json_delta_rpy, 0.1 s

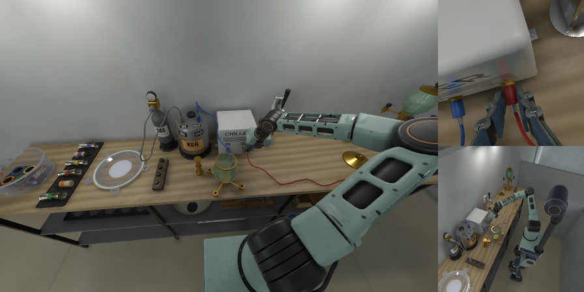R 525 -71 77, 33 14 -93, -2 -99 -16, 19. Base. Head -5 47. Camera -1 128 685, 68 -6 -73, -9 -100 0

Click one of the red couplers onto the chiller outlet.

{"arm": {"position": {"x": -0.6, "y": 0.0, "z": 0.0}, "grip": 0.00}}
